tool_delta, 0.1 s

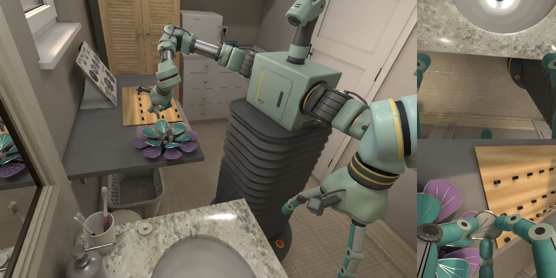R -199 489 911, -33 80 49, 44 -33 84, 26, tips 0 -20 146, 19 10 146, -19 11 146. L 262 369 243, 0 100 0, -79 0 61, 142, tips 0 82 147, 71 -41 147, -71 -41 147. Base. Camera 645, 5 58 81, 100 -9 0

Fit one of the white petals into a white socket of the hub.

R455484474480514515485t500510496i486493493m514492493 L500499500 B500500500
